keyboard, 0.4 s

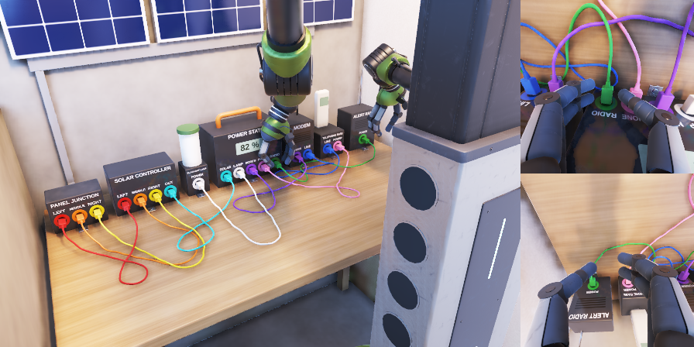R 364 452 1182, -8 99 15, -88 0 -48, 30, tips 0 -24 146, 12 23 147, -12 23 147. L 33 533 1147, 6 99 12, -89 10 -44, 33, tips 0 24 144, 12 -25 146, -12 -26 146. Base. Camera 584, -2 45 89, 100 4 0

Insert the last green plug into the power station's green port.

L> d23 r42 s42 i2 q1 j5 z10 thumb 0 -2 0
